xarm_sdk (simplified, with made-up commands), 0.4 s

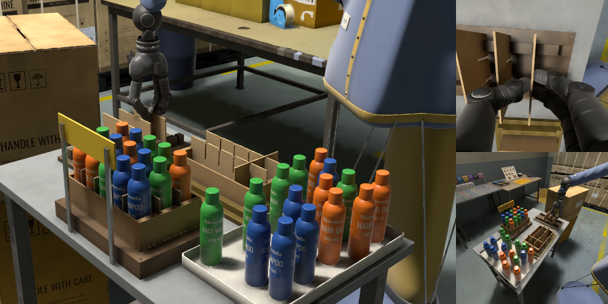R 746 26 105, 0 0 -100, -87 -50 0, 0, tips 0 -11 176, 15 9 178, -15 10 177. Base. Camera 917 1640 706, -22 -89 -40, -97 23 3
arm.set_servo_cartesian([745.9, 26.4, 105.1, -179.9, 0.1, -59.9])
arm.set_gripper_position(0)
arm.move_thumb(0.0, -11.2, 175.8)
arm.move_index(15.2, 9.4, 177.9)
arm.move_middle(-15.2, 9.5, 177.4)
base.move(0.0, 0.0, 0.0)

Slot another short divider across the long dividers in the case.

arm.set_servo_cartesian([745.8, 26.5, 148.0, -179.9, 0.0, -59.7])
arm.move_thumb(0.0, 0.6, 170.2)
arm.move_index(15.2, -0.6, 173.7)
arm.move_middle(-15.2, 1.4, 173.9)
